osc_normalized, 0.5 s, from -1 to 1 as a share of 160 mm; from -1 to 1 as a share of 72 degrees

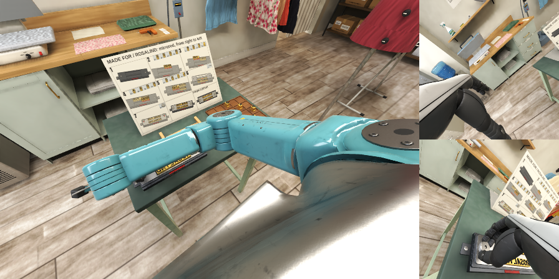R 440 -14 41, 0 0 -100, 86 -50 0, 17, tips 15 29 124, 24 61 125, 6 62 126. L 504 353 419, 0 0 -100, -100 0 0, 96, tips 15 12 123, 21 -106 124, 4 -106 125. Base. Head -38 52. Camera 119 -46 520, 49 -38 -79, -61 -79 0

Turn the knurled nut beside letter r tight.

[0.005, -0.003, -0.001, 0.004, 0.002, 0.288, 0.60, -0.011, -0.087, 0.024, 0.009, 0.042, 0.011, 0.004, 0.051, 0.018, 0.000, 0.000, 0.000, 0.000, 0.000, 0.000, -1.00, 0.000, 0.000, 0.000, 0.000, 0.000, 0.000, 0.000, 0.000, 0.000, 0.000, 0.000, 0.000, 0.000, 0.000]
